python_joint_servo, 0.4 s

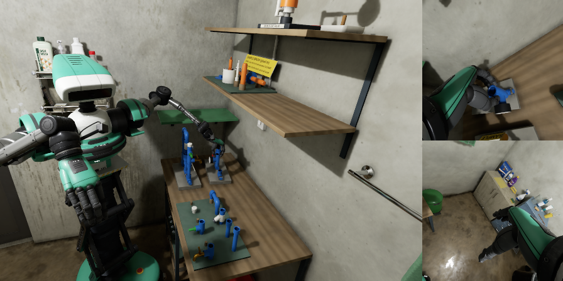R joints 92 48 -61 97 -113 94 -138, 535 -206 501, 0 0 -100, 100 0 0, 96, tips 15 -12 123, 21 106 124, 4 106 125, -13 107 122, -28 104 102. L joints 69 122 -93 114 51 -52 81, 236 650 227, 0 0 -100, -37 -93 0, 21, tips 15 -29 124, 24 -65 125, 6 -66 125, -10 -42 56, -22 -41 51. Torso joints 386. Base. Camera 1085 -368 939, -61 68 -42, 72 69 7
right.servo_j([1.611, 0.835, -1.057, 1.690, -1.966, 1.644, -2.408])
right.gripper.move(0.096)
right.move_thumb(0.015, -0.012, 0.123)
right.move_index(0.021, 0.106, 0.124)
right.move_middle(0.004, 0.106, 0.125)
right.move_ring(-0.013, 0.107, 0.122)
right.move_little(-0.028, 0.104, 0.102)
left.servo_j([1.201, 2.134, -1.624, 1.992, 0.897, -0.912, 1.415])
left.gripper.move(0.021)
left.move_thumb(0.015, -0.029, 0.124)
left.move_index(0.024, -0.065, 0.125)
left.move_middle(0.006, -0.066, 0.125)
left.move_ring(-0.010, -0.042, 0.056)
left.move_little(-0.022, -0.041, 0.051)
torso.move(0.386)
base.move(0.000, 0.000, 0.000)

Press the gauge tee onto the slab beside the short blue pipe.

right.servo_j([1.607, 0.837, -1.058, 1.692, -1.967, 1.641, -2.407])
left.servo_j([1.209, 2.089, -1.648, 1.714, 1.047, -0.760, 1.158])
left.gripper.move(0.006)
left.move_thumb(0.017, -0.048, 0.118)
left.move_index(0.023, -0.055, 0.122)
left.move_middle(0.005, -0.057, 0.121)
left.move_ring(-0.011, -0.042, 0.056)
left.move_little(-0.021, -0.041, 0.052)
torso.move(0.387)
